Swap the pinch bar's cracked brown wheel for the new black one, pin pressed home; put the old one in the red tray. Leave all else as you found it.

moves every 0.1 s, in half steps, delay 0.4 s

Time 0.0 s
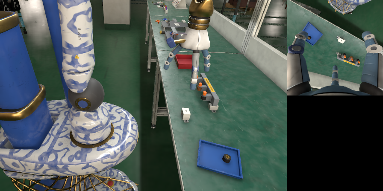C535 R538571390500600500503500600142t500418647i571541647m429541647e459502377

hold
B502504500
B506514500
B511528500
B516541500
B520550501
B521554501
B521553500
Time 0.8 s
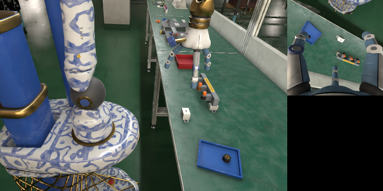C535 R539571393500600500503500600142t500418647i571541647m429541647e460502379

B519548500
B516539500
B511528500
B506514500
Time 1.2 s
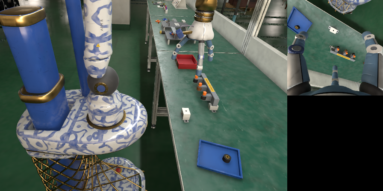C535 R549571416500600500503500600142t500418647i571541647m429541647e468502399

hold
hold
hold
hold
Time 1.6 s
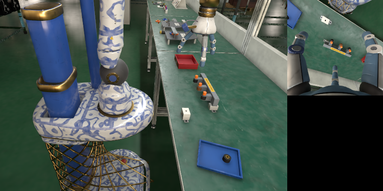C535 R555571431500600500503500600142t500418647i571541647m429541647e476502416

hold
R502508504500498500500t500501500i499500500m501500500
R507518511500496500500t500507500i494497500m506497500
R514532518500490500500t500512500i490494500m510494500
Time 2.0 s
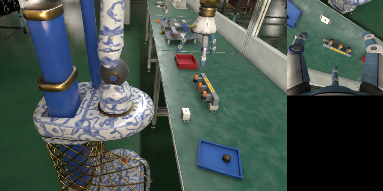C535 R555571431500600500503500600142t500418647i571541647m429541647e476502417

R519542526500486500500t500511500i491494500m509494500
R522548528500482500500t500509499i491495499m509495499
R522550530500478500500t500506500i491495500m509495500
R522550530502476498500t500505500i490495500m510495500
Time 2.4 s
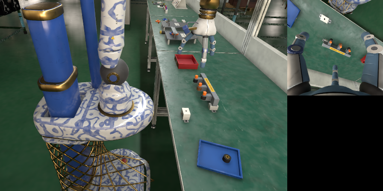C535 R556574432500600500500500600139t500423647i567539647m433539647e477502417

R522550530502476498500t500505500i490494500m510494500
R522548528500476500500t500507500i490494500m510494500
R522548530500474500500t500508500i490494500m510494500
R522550530502474498500t500508500i490494500m510494500
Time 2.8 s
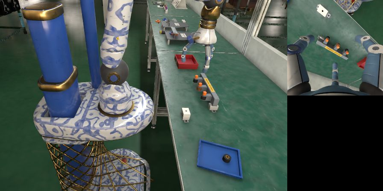C535 R561585438499600499485500599112t500434647i555532647m445532647e485503418

R522550530502476498500t500508500i490494500m510494500
R522550530500478500500t500508500i490494500m510494500
R522548528500480500500t500508500i489494500m511494500
R519542526502484498500t500511500i489494500m511494500
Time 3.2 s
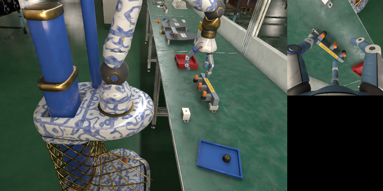C535 R566595445499600500467500594088t500443647i543525647m457525647e494505420

R515536520502488498500t500512500i489494500m511494500
R510524515500492500500t500512500i490494500m511494500
R507514509500496500500t500512500i495497500m505497500
R502506504t500512500i496497500m504497500
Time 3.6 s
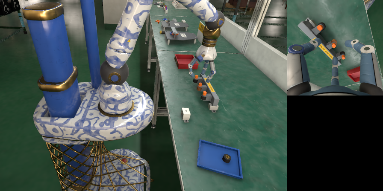C535 R570605450499600500454500589067t500451647i533519647m467519647e503508422

Rt500512500
Rt500506498i489493496m511493496
Rt500502500i499499500m501499500
Rt500502500i501501500m499501500
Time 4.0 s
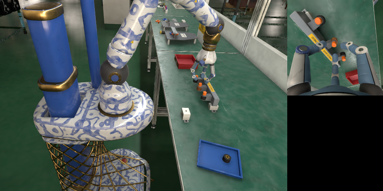C535 R573611454500600500448500585037t500468647i521512647m479512647e509510423

R500500500
hold
hold
R502508498
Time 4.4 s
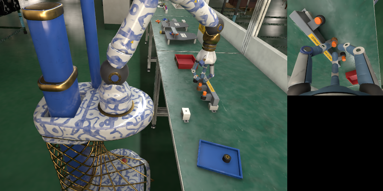C535 R573611454500600500448500585024t500476646i516509646m485509646e508510423

R504518498
R504526500
R502528500
R500522498
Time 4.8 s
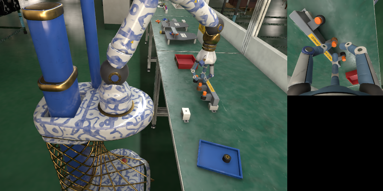C535 R573611454500600500448500585027t500478646i519511647m481511647e509510423

R500512498t500502500i498499500m502499500
R500506500t500505500i496498500m504498500
R500504500
Rt500505500i496498500m504497500
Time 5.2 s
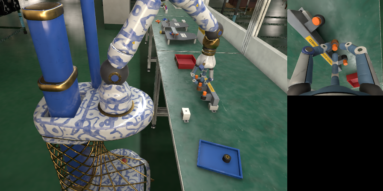C535 R574617453500600500448500585027t500478646i519511647m481511647e511512424

Rt500505500i496497500m504497500
Rt500505500i496497500m504497500
Rt500501500i496497500m505498500
Rt500499500i498499500m501500500
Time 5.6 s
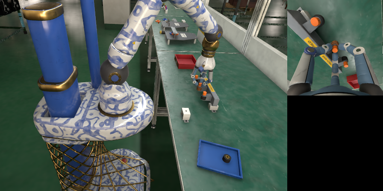C535 R574618453500600500448500585020t500483646i516509647m484509647e512512424

Rt500511494i486493492m514492491
Rt500523487i474486481m526485480
R500496500t500530481i467481470m534480470
R500488500t500528481
R500480500t500527482
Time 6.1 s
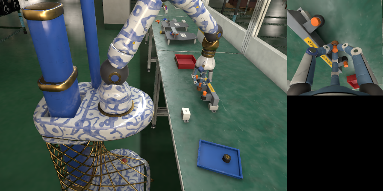C535 R574618453500600500448500585013t500485647i512507647m487507647e512512424

R500470500
R500460500m532480471
R500454500
R496458497
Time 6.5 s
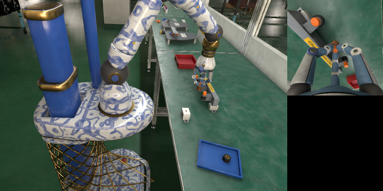C535 R574618453500600500448500585009t500488646i511506646m489507646e512512424

R492464487500500500500t500522486i474485479m527483478
R479476462t500519489i477487483m524485482
R466488438
R458498419m524484482
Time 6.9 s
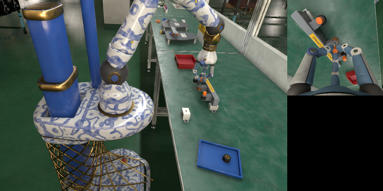C535 R574610453500600500448500585009t500488646i511506646m489507646e509510423

R452506407
R450512403t500522486i473485479m527483478
R448514406t500525485i471483476m530481475
R453514411t500527482i468482472m533480471
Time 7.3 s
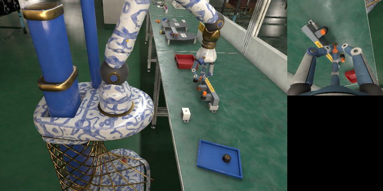C535 R568605443501600500448500585009t500488646i511506646m489507646e501507420

R458516423
R466518438
R474516453
R484514472t500524484i471483475m530481474
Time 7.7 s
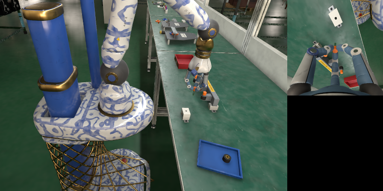C535 R557608424501600501448500585009t500488646i511506646m489507646e489504416

R494512487498500500500t500519489i477487483m524484482
R497508494
hold
hold
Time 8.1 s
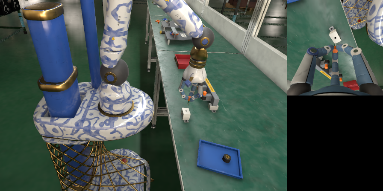C535 R550612411500600501448499585009t500488646i511506646m489507646e484503415

hold
hold
R500510500502500498500
R498520498501500496500
R498524498
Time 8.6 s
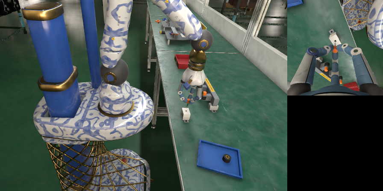C535 R549613410500600500448500585009t500488646i511506646m489507646e484503415

R498524498
R500530500
R500536500
R500530500
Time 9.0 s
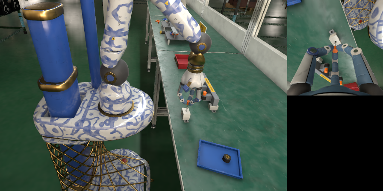C535 R549615410502600501448500585009t500488646i511506646m489506646e485503414

R500518500t500515492i482490488m519487487
R500508500t500505498i494496497m507495497
R500504500t500499500i501500500m499500500
R500502500t500499500i501500500m499501500
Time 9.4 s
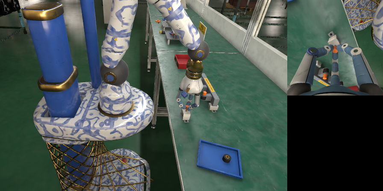C535 R549623410502600501448500585009t500488646i511506646m488507646e490504414

Rt500499499i501501499m499501499
Rt500498499i501501499m499501499
Rt500494500i505503500m495502500
Rt500492500i507504500m493504500
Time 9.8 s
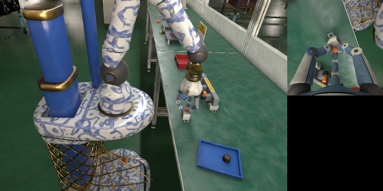C535 R549625410502600501448500585013t500486647i512507646m487507647e492504413

R500498500t500496501i504502501m497502501
R500488500t500494500i506504500m494503500
R500474502i505503501
R505460511t500496500
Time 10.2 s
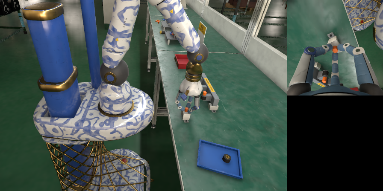C535 R549625410502600501448500585020t500482646i515509646m484509646e492504413

R515452526
R529462553
R542474577
R548484591500500502500
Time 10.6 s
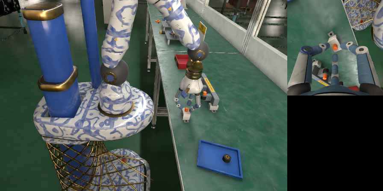C535 R549621410502600501448501585034t500475646i522513646m478512646e490504414

R550488593
R550490595
R548494593
R545500585500500502500
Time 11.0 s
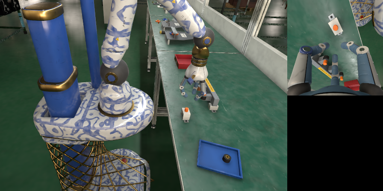C535 R555614421502600500448501585036t500474646i523513647m477513646e489504416

R541508573
R531526553
R516542534
R508546517
